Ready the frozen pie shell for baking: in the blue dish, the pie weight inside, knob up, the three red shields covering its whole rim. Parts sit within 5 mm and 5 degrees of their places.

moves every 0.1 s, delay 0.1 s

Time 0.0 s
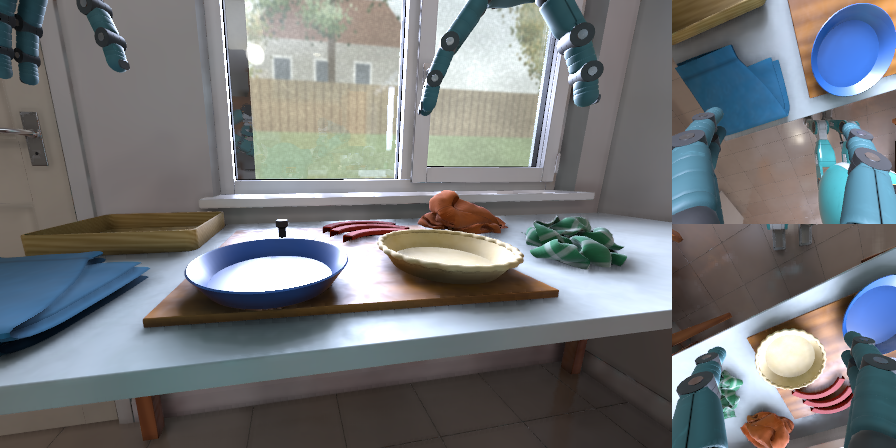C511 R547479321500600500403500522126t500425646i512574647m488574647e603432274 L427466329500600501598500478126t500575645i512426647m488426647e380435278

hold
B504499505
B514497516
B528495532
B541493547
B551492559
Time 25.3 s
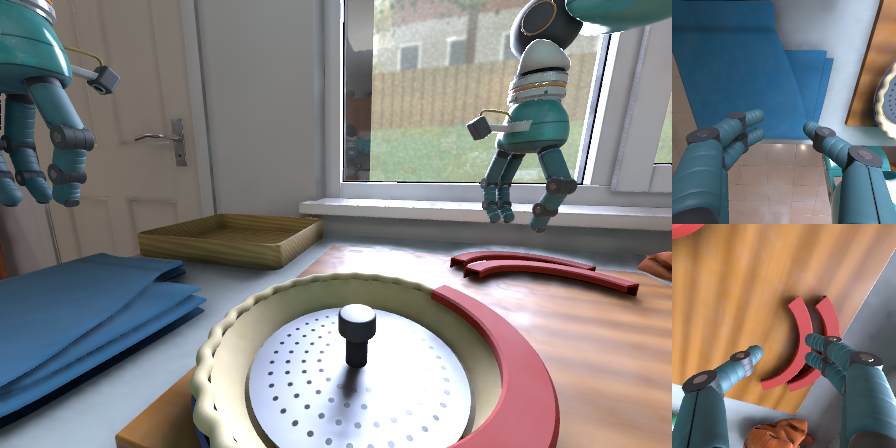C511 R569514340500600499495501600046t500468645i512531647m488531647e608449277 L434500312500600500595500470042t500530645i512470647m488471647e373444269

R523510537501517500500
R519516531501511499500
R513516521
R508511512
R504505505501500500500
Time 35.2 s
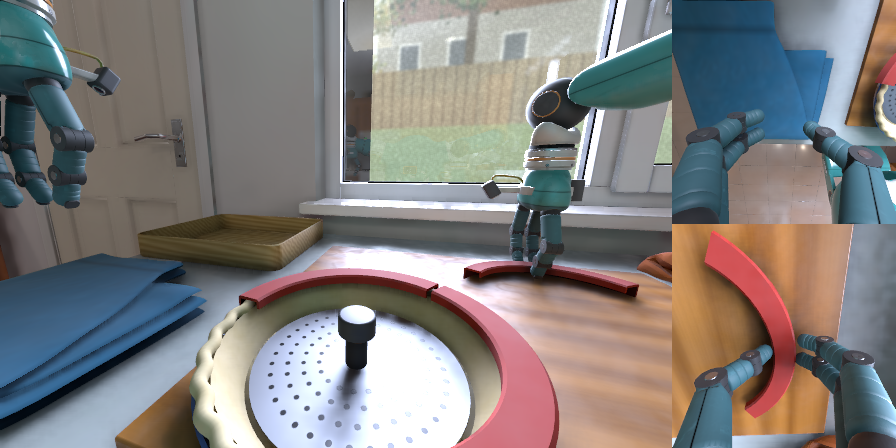C511 R582534346500600500530500595025t500479645i512522646m488519647e609460278 L434500312500600500595500470042t500530645i512470647m488471647e373444269

Rt500499500i500496500m500501500
Rt500499500i500496501m500501500
Rt500503499i500499500m500497499
Rt500510497i500496498m500492498
R500500500t500516494i500492496m500488496
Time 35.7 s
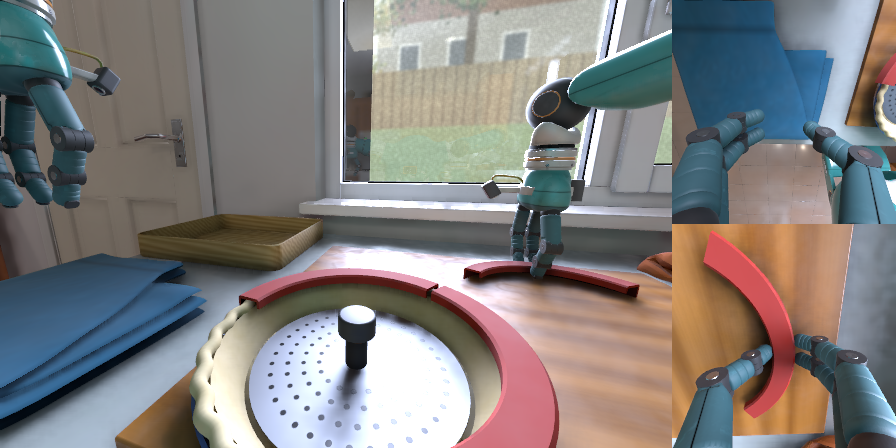C511 R582534346500600500530500595022t500479646i512518647m488519647e609460278 L434500312500600500595500470042t500530645i512470647m488471647e373444269

R500494500t500516494i500490496m500488496
R500486500m500487495
R500473500e500485499
R498464499500498500500e500479497
R489461492500492500500
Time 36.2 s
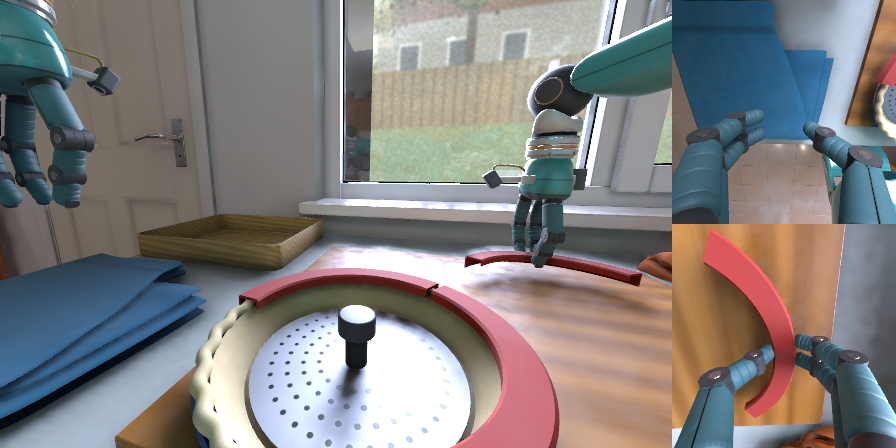C511 R582528346500600500530500595018t500482645i512518646m488517647e609457278 L434500312500600500595500470042t500530645i512470647m488471647e373444269

R479465485500485500500
R469479477499477500500
R461493473499471500500
R458500470500468500500
R458501471500468500500e497495501
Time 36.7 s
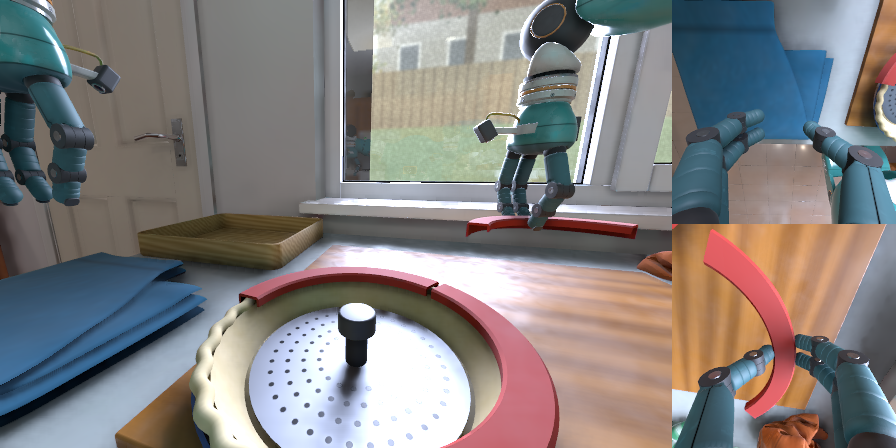C511 R570514337501600500497500600018t500482645i512518646m488517647e611449275 L434500312500600500595500470042t500530645i512470647m488471647e373444269

R458501470499469500500e493494504
R458501470499469500500
R458501471499469501500
R458500471500469501500
R458501470500469500500
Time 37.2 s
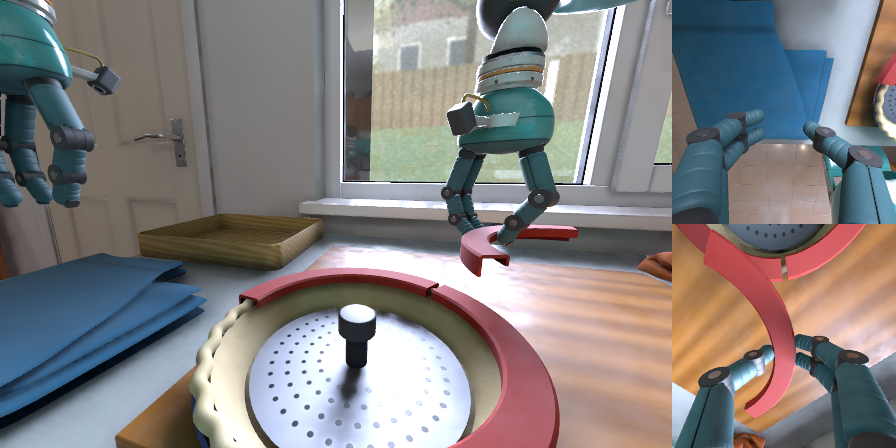C511 R547515321500600500441500581018t500482645i512518646m488517647e607447278 L434500312500600500595500470042t500530645i512470647m488471647e373444269

R457501470499468500500e478496513
R458500471499469500500e475498514
R458500470500469500500e473499514
R458501470500468500500
R458501471499469500500
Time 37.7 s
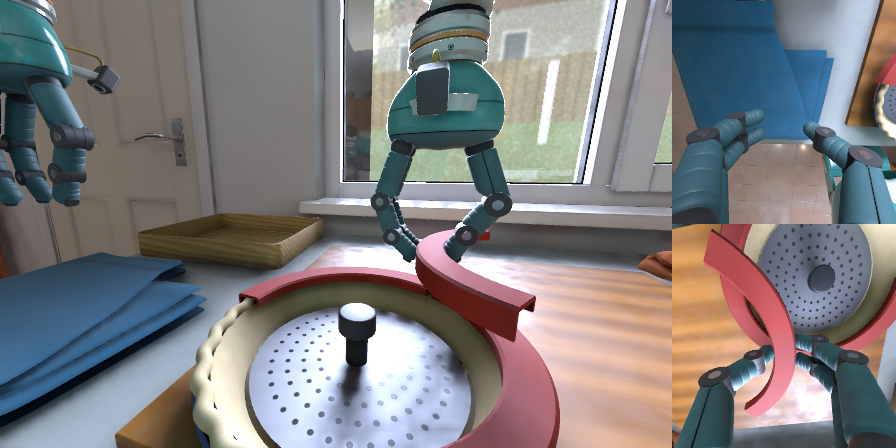C511 R523515305500600500406500534018t500482645i512518646m488517646e595447285 L434500312500600500595500470042t500530645i512470647m488471647e373444269

R457501470499469500500
R457500470500468500500
R458501470500469500500e458498509
R459502471500470500500
R462506474499472500500
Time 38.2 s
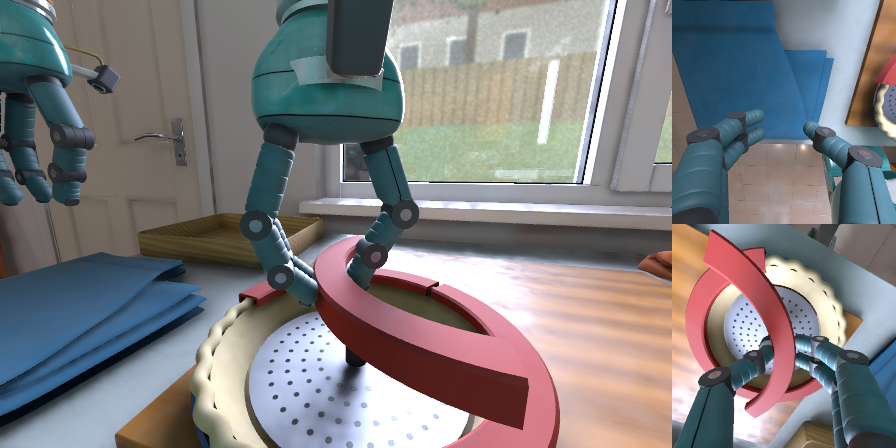C511 R500515289500600500403500476018t500482645i512518646m488517646e574447292 L434500312500600500595500470042t500530645i512470647m488471647e373444269

R468510477499476500500
R478510484500484501500
R486508490500490501500
R494504496
hold
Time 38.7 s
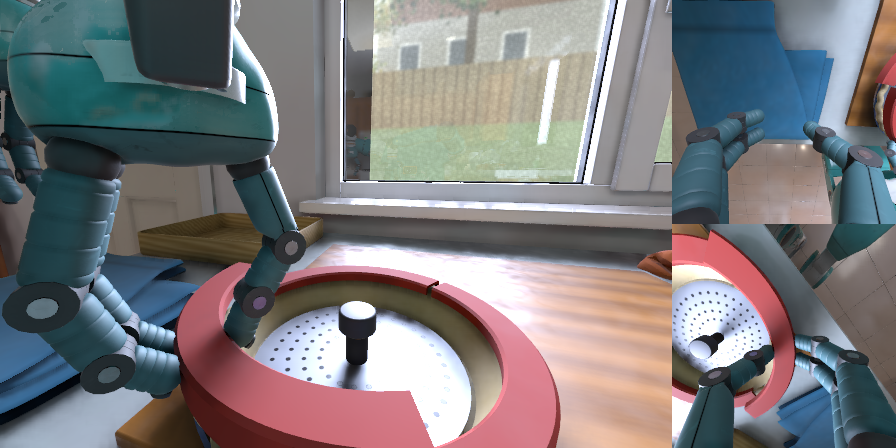C511 R485519279500600500419500441018t500482645i512518646m488517646e557450294 L434499312500600500595500470042t500530645i512470647m488471647e373444269

hold
R501504501
R501509501
R501513501
R501514500
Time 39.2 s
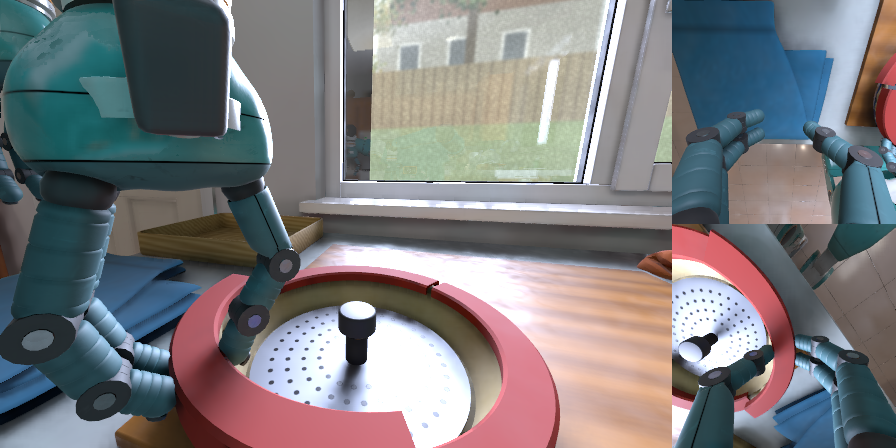C511 R485522279500600499420500441018t500482645i512518646m488517646e557451295 L434500312500600500595500470042t500530645i512470647m488471647e373444269

R501512500
R500509500
hold
hold
hold
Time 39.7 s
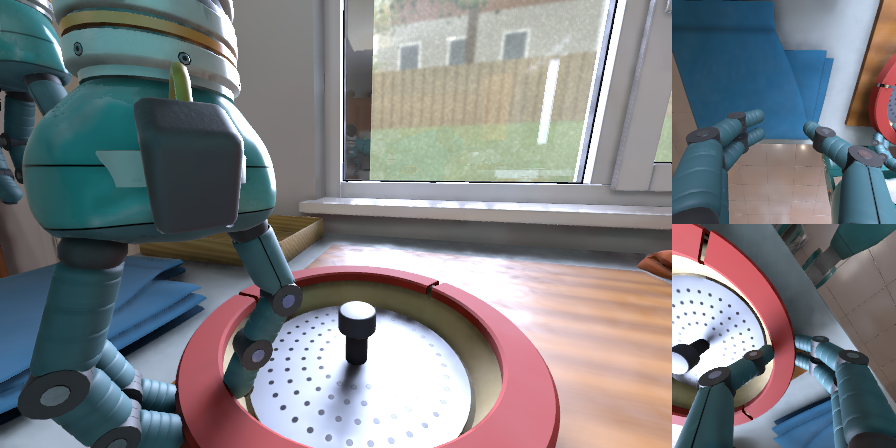C511 R485526279500600499420499441018t500482645i512518646m488517646e557455295 L434500312500600500595500470042t500530645i512470647m488471647e373444269

Rt500507498i500495499m500493498
R500499500t500501500i500499500m500499500
R500498500t500499500i500502500m500502500
R500497500t500498500i500503500m500503500
R500493500t500497500i500504500m500504500
R500488500t500492500i500508500m500508500
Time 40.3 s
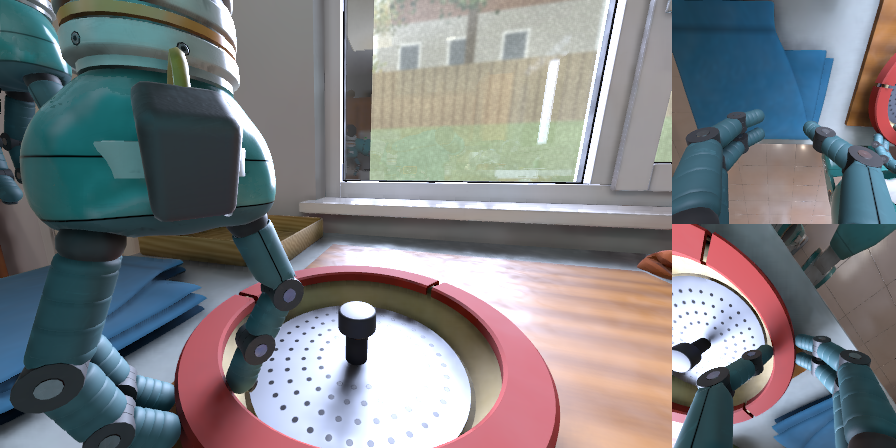C511 R485525279500600499420500441024t500479646i512520646m488520647e557454295 L434500312500600500595500470042t500530645i512470647m488471647e373444269

R500478500t500484500i500515500m500515500
R500468500t500478500i500522500m500522500e502478496
R500459500t500480500i500520500m500521500
R500456499
R500459499
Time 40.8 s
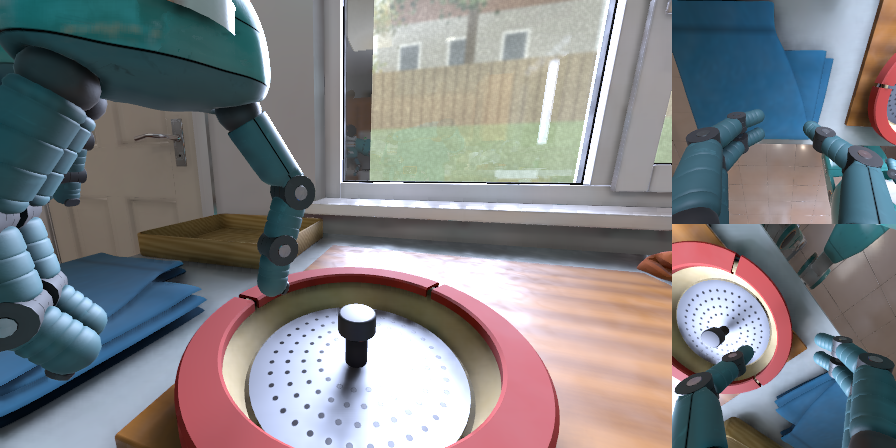C511 R485510279500600500420500441072t500455646i512544647m488544647e558446293 L434500312500600500595500470042t500530645i512470647m488471647e373444269

R500464499
R500474500
R500484500i500501500
R500493500
hold
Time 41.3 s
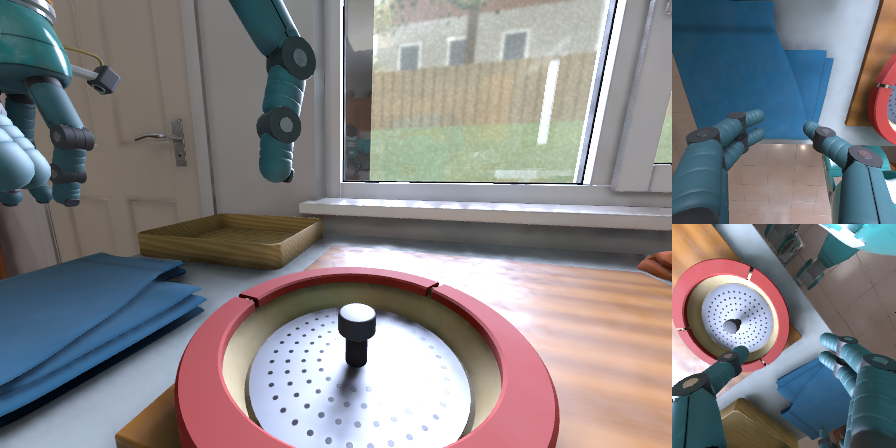C511 R485495279500600500420500441079t500452646i512547647m488548647e558438291 L434500312500600500595500470042t500530645i512470647m488471647e373444269

hold
hold
hold
hold
hold
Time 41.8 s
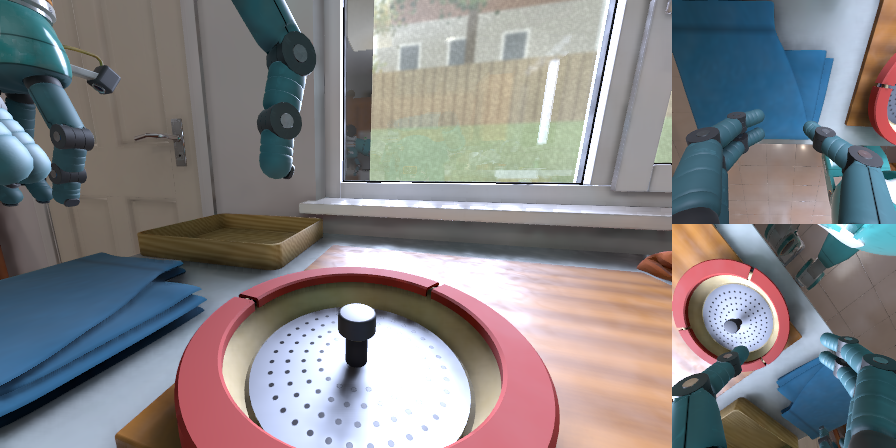C511 R485495279500600500420500441079t500452646i512548647m488548647e558438291 L434500312500600500595500470042t500530645i512470647m488471647e373444269

hold
hold
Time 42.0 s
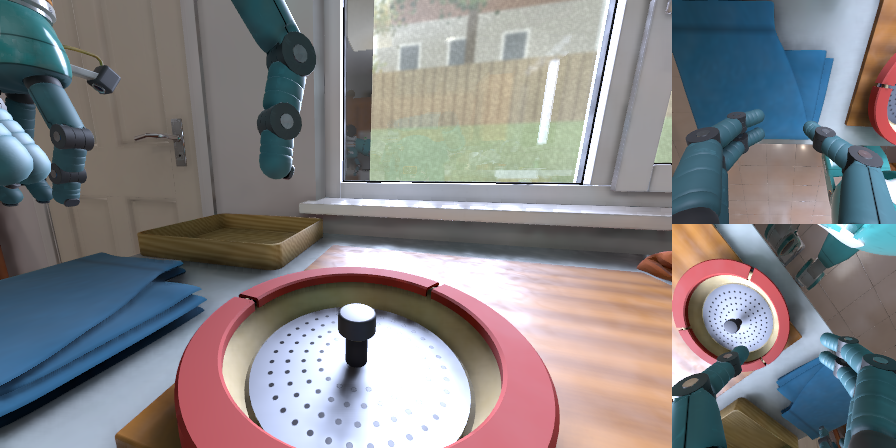C511 R485495279500600500420500441079t500452646i512548647m488548647e558438291 L434500312500600500595500470042t500530645i512470647m488471647e373444269

hold
hold
hold
hold
hold
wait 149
done
